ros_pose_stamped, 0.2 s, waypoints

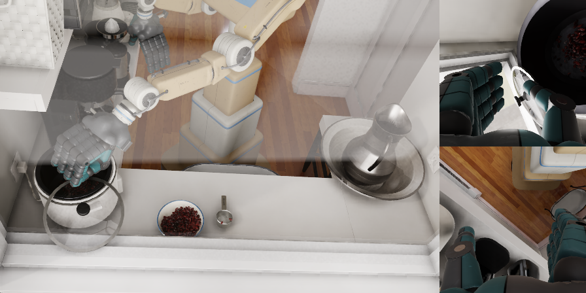R 305 -242 42, 0 0 -100, 0 100 0, 156, tips 0 -96 181, 43 93 184, 14 93 184, -14 93 184, -43 93 184. L 908 256 244, 84 3 -54, -54 -2 -84, 41, tips 0 36 181, 43 -31 183, 14 -31 183, -14 -31 183, -43 -31 183. Camera 1168 918 1166, -51 -40 -76, -72 69 12
right_pose: {position: {x: 0.3053, y: -0.2420, z: 0.0424}, orientation: {x: 0.000, y: -1.000, z: 0.001, w: 0.001}}
right_gripper: {position: 0.1564}
right_thumb: {thumb_x: 0.0000, thumb_y: -0.0958, thumb_z: 0.1806}
right_index: {index_x: 0.0427, index_y: 0.0929, index_z: 0.1837}
right_middle: {middle_x: 0.0142, middle_y: 0.0929, middle_z: 0.1837}
right_ring: {ring_x: -0.0142, ring_y: 0.0929, ring_z: 0.1837}
right_little: {little_x: -0.0427, little_y: 0.0929, little_z: 0.1837}
left_pose: {position: {x: 0.9077, y: 0.2563, z: 0.2438}, orientation: {x: -0.632, y: 0.608, z: -0.333, w: 0.347}}
left_gripper: {position: 0.0407}
left_thumb: {thumb_x: 0.0000, thumb_y: 0.0356, thumb_z: 0.1805}
left_index: {index_x: 0.0427, index_y: -0.0309, index_z: 0.1833}
left_middle: {middle_x: 0.0142, middle_y: -0.0309, middle_z: 0.1833}
left_ring: {ring_x: -0.0142, ring_y: -0.0309, ring_z: 0.1833}
left_little: {little_x: -0.0427, little_y: -0.0309, little_z: 0.1833}

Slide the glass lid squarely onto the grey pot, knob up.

right_pose: {position: {x: 0.3054, y: -0.2420, z: 0.0423}, orientation: {x: 0.000, y: -1.000, z: 0.001, w: 0.000}}
left_pose: {position: {x: 0.9077, y: 0.2563, z: 0.2498}, orientation: {x: -0.632, y: 0.607, z: -0.333, w: 0.348}}
left_gripper: {position: 0.0401}
left_thumb: {thumb_x: 0.0000, thumb_y: 0.0347, thumb_z: 0.1805}
left_index: {index_x: 0.0427, index_y: -0.0310, index_z: 0.1833}
left_middle: {middle_x: 0.0142, middle_y: -0.0310, middle_z: 0.1833}
left_ring: {ring_x: -0.0142, ring_y: -0.0310, ring_z: 0.1833}
left_little: {little_x: -0.0427, little_y: -0.0310, little_z: 0.1833}
